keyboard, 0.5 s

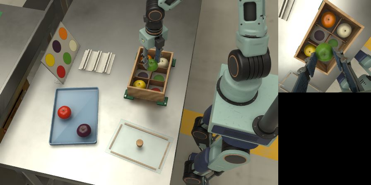R 53 1025 833, -1 100 0, 83 1 56, 47. Base. Camera 1174, 0 84 55, 100 0 0

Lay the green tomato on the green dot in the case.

> d29 f47 w8 e2 x2
